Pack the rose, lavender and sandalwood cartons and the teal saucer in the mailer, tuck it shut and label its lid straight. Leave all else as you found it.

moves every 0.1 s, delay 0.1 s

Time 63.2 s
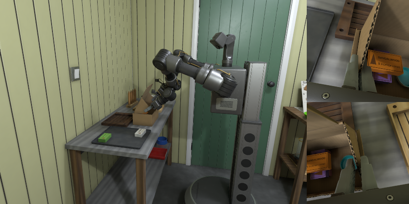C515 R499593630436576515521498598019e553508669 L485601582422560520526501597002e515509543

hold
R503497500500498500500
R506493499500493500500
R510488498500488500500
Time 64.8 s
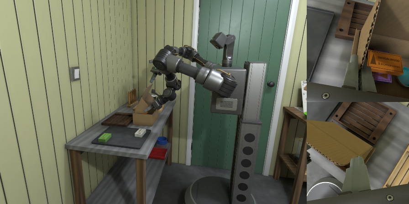C515 R494556631455584471445500583000e575497692 L485601582422560520526501597002e515509543

R486504447
R497510453500500500500
R509513465
R517515478
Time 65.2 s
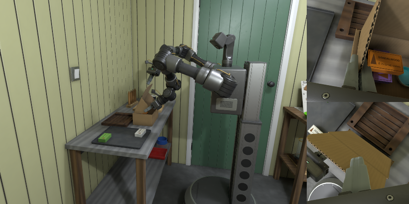C515 R490557611458585469441500581000e564496678 L485601582422560520526502597002e515509543

R522518488
R522524493499501501500
R518529496499503501500e498511508
R512531498498505501500e496512505
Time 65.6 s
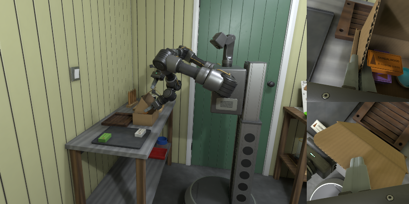C515 R498565606456584469442499582000e563498678 L485601582422559520526501597002e515509544

R506533499498506501500
R500533500498506502500
R493533502499506502500
R486530504499507502500
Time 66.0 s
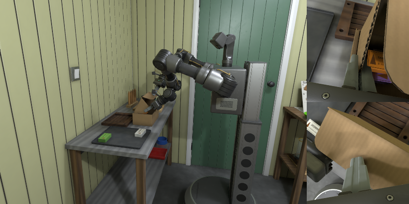C515 R500578606450582471449500586000e560505680 L485601582422559520526501597002e515509544

R479527505498508502500
R475520506499508502500
R474512507499507502500
R479507506499506502500
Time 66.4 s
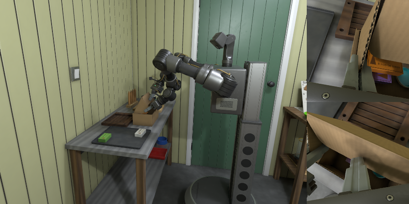C515 R491587608445580475459500591000e556513678 L485601582422560520526501597002e515509543

R488503504
R502500501501500500500
R515498498501497499500
R524489495501494497500
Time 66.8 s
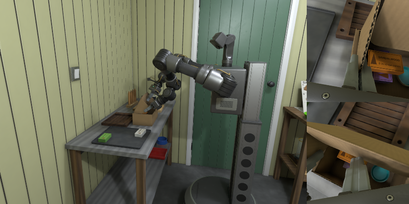C515 R489588608444579476461500592000e555515677 L485601582422560519525502597002e515509543

R530477494502491496500e512476505
R521466497503489496500e515469503
R502463503504488494500
R481465510505487493500
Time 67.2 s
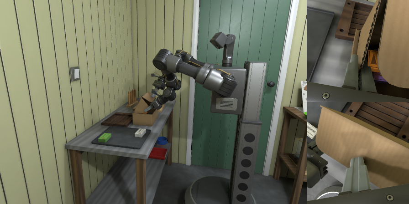C515 R498578607451583472449499586000e559507679 L485600582422560520526502597002e515509544

R467471515505486492500
R463486516505488493500
R464504513504490494500
R473516509503493496500
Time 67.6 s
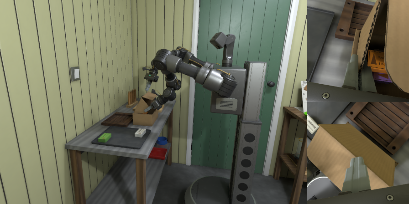C515 R485569612466589470434500575000e559501674 L485601582422560520526502597002e515509543

R487520505502496498500
R499518502
R506515500
R506510499
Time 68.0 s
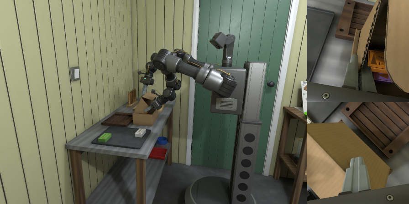C515 R481577614470591471430500572000e554505669 L485601582422560520526502597002e515509543

R503505499
hold
R501503499
hold
L500499500501500500528
hold
